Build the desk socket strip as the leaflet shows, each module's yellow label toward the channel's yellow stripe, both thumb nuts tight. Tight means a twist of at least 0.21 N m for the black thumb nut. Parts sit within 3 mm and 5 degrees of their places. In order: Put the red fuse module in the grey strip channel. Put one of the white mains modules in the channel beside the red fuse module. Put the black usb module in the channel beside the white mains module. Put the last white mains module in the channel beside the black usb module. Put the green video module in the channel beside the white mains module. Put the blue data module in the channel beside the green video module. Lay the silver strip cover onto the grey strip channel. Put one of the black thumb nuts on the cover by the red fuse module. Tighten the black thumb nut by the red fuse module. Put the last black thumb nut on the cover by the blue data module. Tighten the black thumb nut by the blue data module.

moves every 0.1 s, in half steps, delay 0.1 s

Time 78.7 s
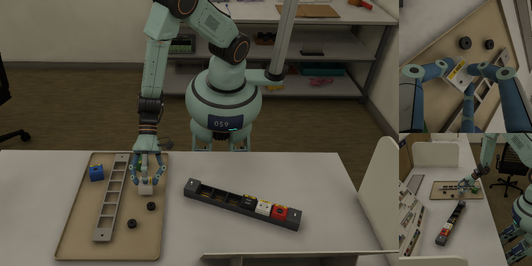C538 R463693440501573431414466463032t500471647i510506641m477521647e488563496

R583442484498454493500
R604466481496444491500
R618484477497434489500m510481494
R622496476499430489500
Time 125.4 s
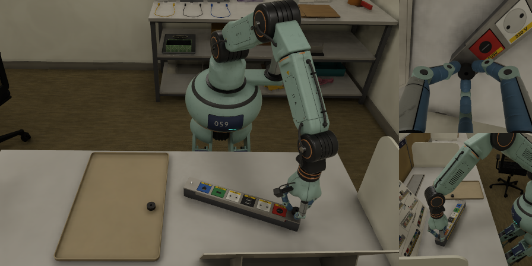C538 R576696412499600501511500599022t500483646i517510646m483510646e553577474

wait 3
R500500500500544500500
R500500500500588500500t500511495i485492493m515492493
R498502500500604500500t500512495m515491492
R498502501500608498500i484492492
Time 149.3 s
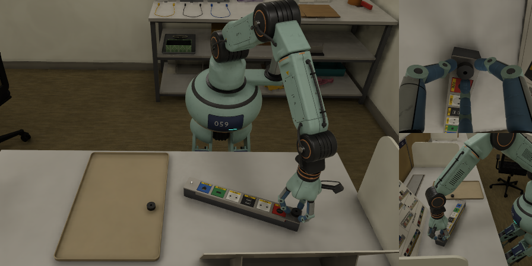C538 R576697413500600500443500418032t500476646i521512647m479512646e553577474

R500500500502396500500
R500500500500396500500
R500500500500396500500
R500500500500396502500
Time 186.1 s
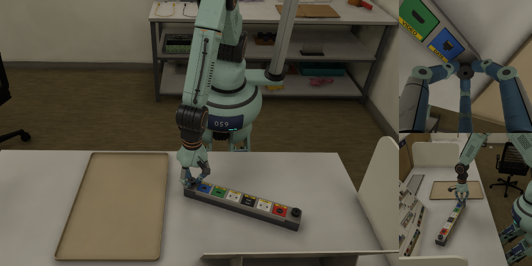C538 R498697443500600500403500523022t500481647i516509646m483509646e515560486

R500498502500606498500
R500498502500606498500
R500498502500606500500
R500498500500604500500t500510496i488495494m511492494
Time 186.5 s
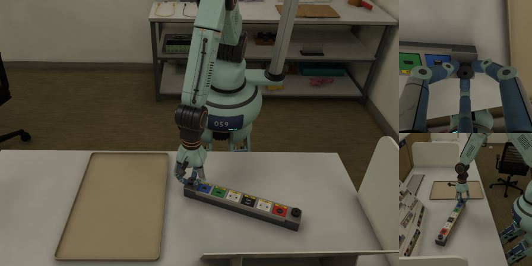C538 R498697443501600500440500580022t500481647i516509646m483509646e515560486

R500498500500606500500t500503498i496498498m504497498
R500498500500592500500t500499500i501500500m499501500
R500498500500518500500t500497500i503502500m498501500
R500498500500438500500t500496500i503502500m497502500
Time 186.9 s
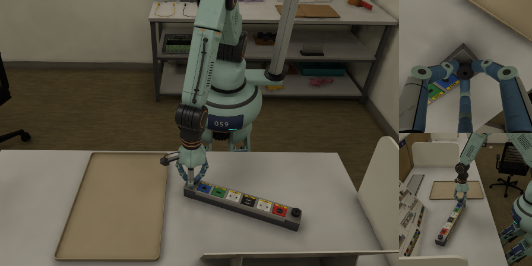C538 R498697443500600500511500599024t500480647i517509646m482510647e515560486

R500500500500404502500
R500500500500398502500i502501500
R500500500500398500500
R500500500502398500500
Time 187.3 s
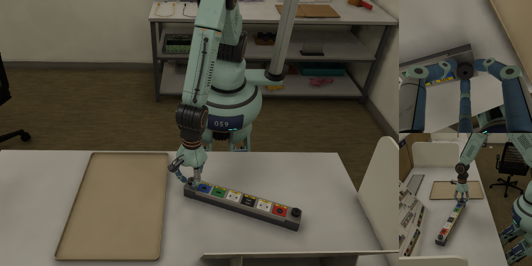C538 R498696443500600500453500588031t500476647i520511646m479512647e515560486

R500500500502394500500
R500500500500394500500
R500500500500396500500
R500500500500396500500
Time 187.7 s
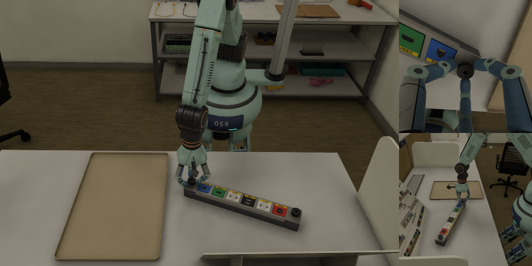C538 R498696443500600500405500530032t500476647i521512646m479512647e515560486

R500500500500396500500
R500500500500396500500
R500500500500394500500
R500500500500394500500
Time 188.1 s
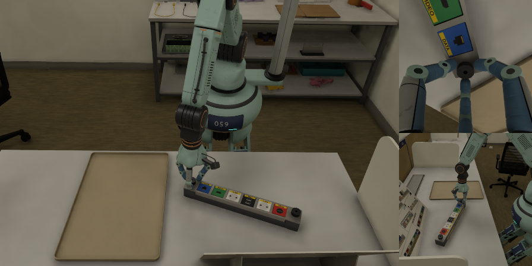C538 R498696443500600500411500455032t500476647i521512646m479512647e515560486

R500500500502396500500
R500500500501398502500
R500500500500396502500
R500500500500396500500
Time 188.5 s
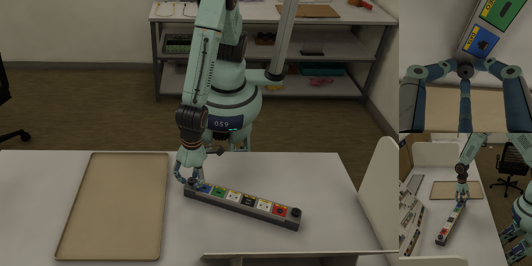C538 R498696443500600500469500405032t500476647i521512646m479512647e515560486

R500500500500398500500
R500500500500398500500
R500500500502398500500
R500500500502396500500
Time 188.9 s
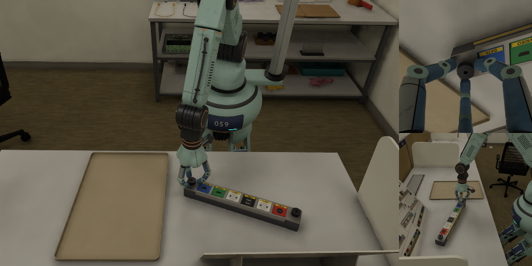C538 R498696443500600500544500410032t500476647i521512646m479512647e515560486

R500500500500394500500
R500500500500396502500
R500500500500398502500
R500500500500396500500
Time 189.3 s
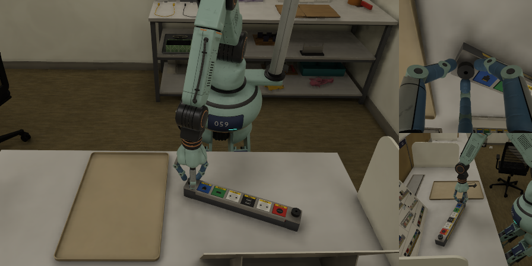C538 R498696443499600500597501477032t500476647i521512646m479512647e515560486

R500500500500394500500
R500500500500396500500t500505500i496498500m505498500
R500500500500396500500
R500500502500404502500t500505500i496498500m505497500
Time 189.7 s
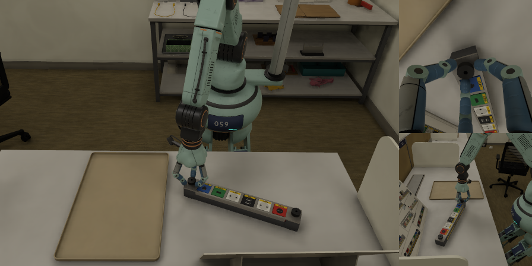C538 R498696443500600500590500544030t500477647i520512646m480512647e515560486

R500500502500438502500t500501500i496497500m500499500
Rt500504498i497497498m505497497
Rt500509496i491494495m512495494
Rt500510496i491494495m514495494
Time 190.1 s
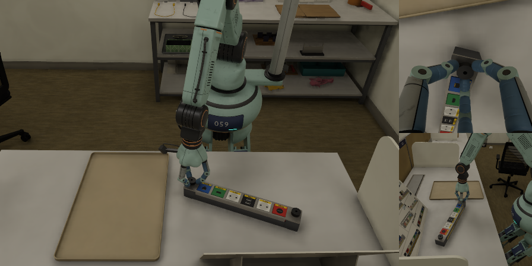C538 R498696443500600499560501580024t500480647i517510647m481509647e515560487

R500500500500506500500
R500500500500542500500
R500500500500582500500
R500500500500600498500t500509496i489495495m512493494
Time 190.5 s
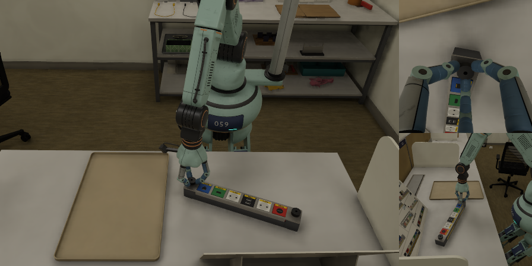C538 R498696443500600499576501565022t500481646i517509646m484510646e515560486

R500500500500602498500t500510495i487494494m513491493
R500500502500600500500t500511495i485494493m514490492
R500500500500602500500t500512495i485493492m515490492
R500498500500604500500
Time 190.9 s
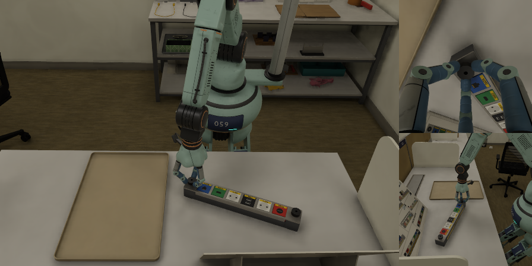C538 R498697443500600500600500494022t500482646i517509646m484510646e515560486

R500498500500604500500
R500500500498604500500
R500500500498602500500
R500498500500602500500
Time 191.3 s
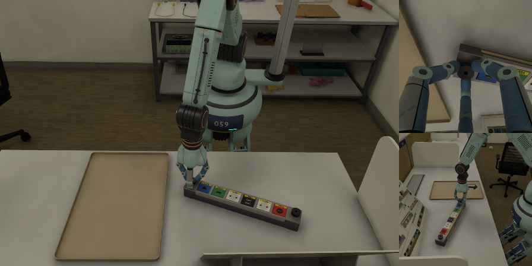C538 R498697443499600500567500426022t500482646i517509646m484510646e515560486

R500498500500600498500
R500500500499602498500
R500500500498604500500
R500498500500602500500
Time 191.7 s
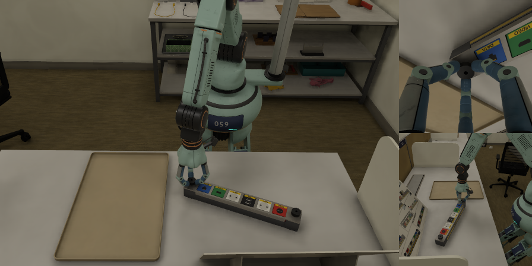C538 R498697443500600500497500400022t500482646i517509646m484510646e515560486

R500498500500602500500
R498500500500602500500i484494492m515489491
R498498500500602500500
R498498500498604500500
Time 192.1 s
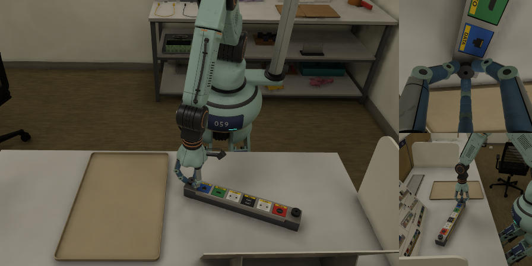C538 R499697443500600501435500424021t500482646i517509646m484510646e515560486

R500498500498602500500
R500498500500584500500
R498498500500566500500t500510495i486495493m512491493
R498498500498560500500t500508496i488497495m509492495
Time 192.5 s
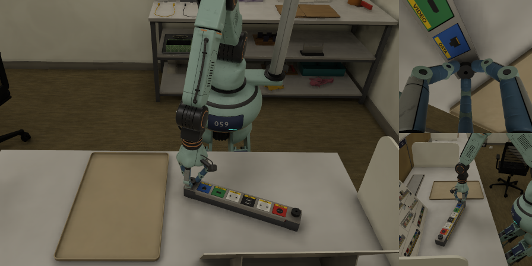C538 R499697443500600500401500485022t500482646i517509646m484510646e515560486

R498498500498560500500t500510495i486497494m511491494
R500498500500560500500t500511495i485497493m512489493
R500498500500558500500t500513494i483497492m513488492
R498498500500560500500i482497492
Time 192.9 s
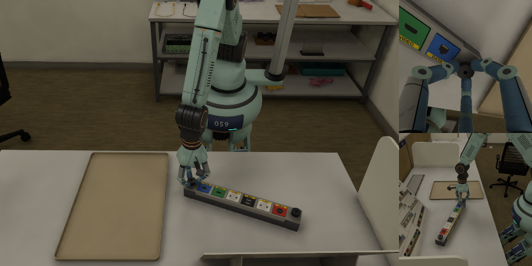C538 R499697443500600500406500534022t500481646i518508646m485511646e515560486

R498498500500558500500m512487492
R498498500500542500500i481499492m511485492
R500498502500528500500
R500498502500522500500i481503492m510482491
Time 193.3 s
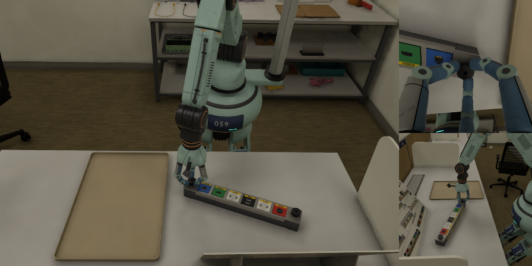C538 R498697443500600500423500563022t500481646i518505646m486514646e515560486

R500500502500522500500m509481491
R500500502500522500500
R500498500500520500500m509480492
R500498500500520500500
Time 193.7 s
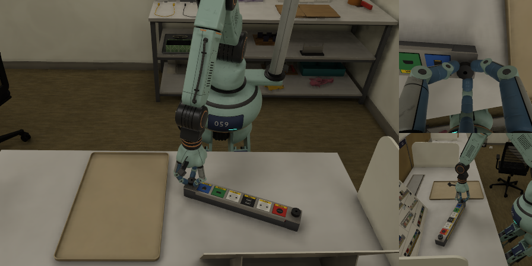C538 R498697443500600500435500576021t500481646i517508646m485511646e515560486

R500500500500498500500
hold
hold
hold
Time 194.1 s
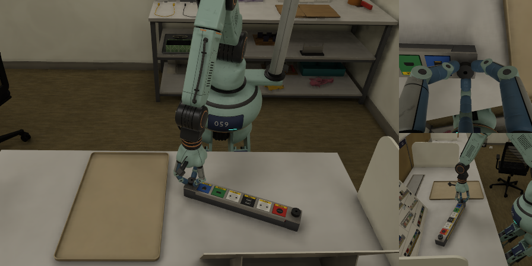C538 R498697443500600500435500576021t500481646i516509646m484510646e515560486

hold
Rt500510495i487497494m511489493
Rt500504498i494500498m503495498
Rt500499500i501501500m499500500
Rt500497500i502502500m497501500
Rt500495500i503503500m496502500
Rt500494500i505504500m494503500
